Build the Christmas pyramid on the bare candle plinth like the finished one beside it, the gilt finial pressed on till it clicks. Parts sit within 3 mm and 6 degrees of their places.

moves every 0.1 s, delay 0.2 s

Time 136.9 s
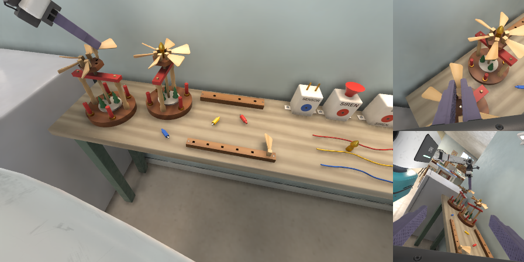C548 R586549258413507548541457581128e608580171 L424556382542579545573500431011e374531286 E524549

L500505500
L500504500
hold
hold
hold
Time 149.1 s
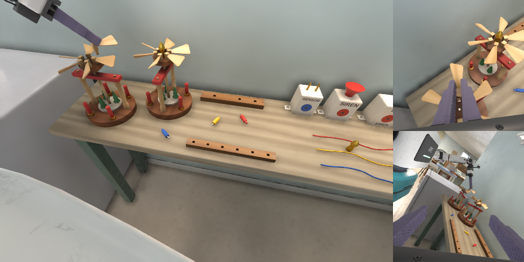C548 R586549258413507548541457581128e608580171 L426554382542578546574500432011e375531286 E524549

hold
L499500500
L496503499500499501500
L493507499
L495508499
L498507499
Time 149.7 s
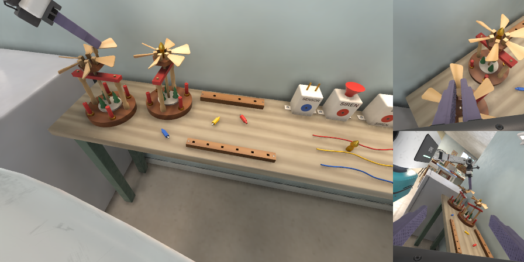C548 R586549258413507548541457581128e608580171 L424556382541578546574501433011e374531285 E524549

L500506500
L500505500
L500504500
hold
hold
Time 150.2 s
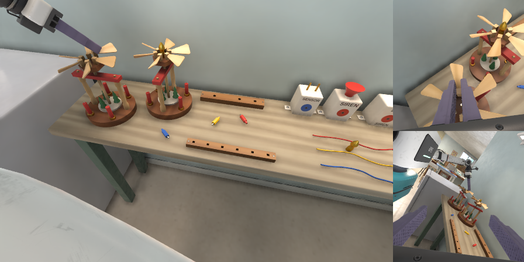C548 R586549258413507548541457581128e608580171 L424558382541578546574500433011e374531284 E524549

hold
L500502500
L500505500
L499507500
L500506500
L500503500
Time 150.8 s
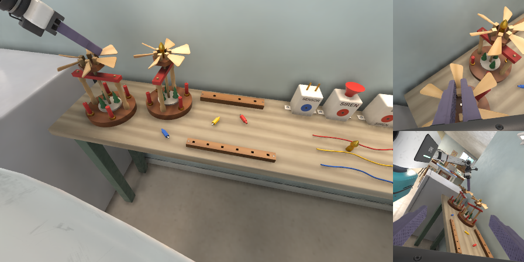C548 R586549258413507548541457581128e608580171 L424561382541579546574500433011e373532283 E524549

hold
hold
L499502501500494500500
L498502503500488500500
L496502503500485500500
L495502503500484500500
